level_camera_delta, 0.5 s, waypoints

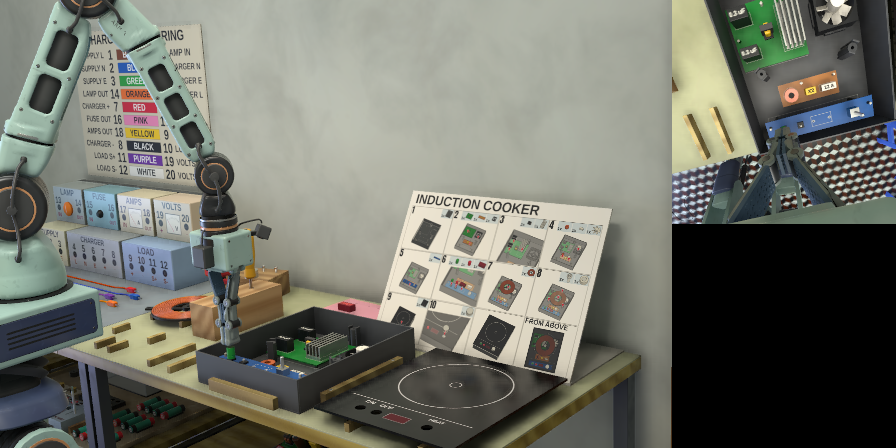R -218 523 1575, 0 100 0, 73 0 -68, 0. Base. Camera 613, -1 21 98, 100 7 0

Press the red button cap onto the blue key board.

R474448543500500500500 B500500500
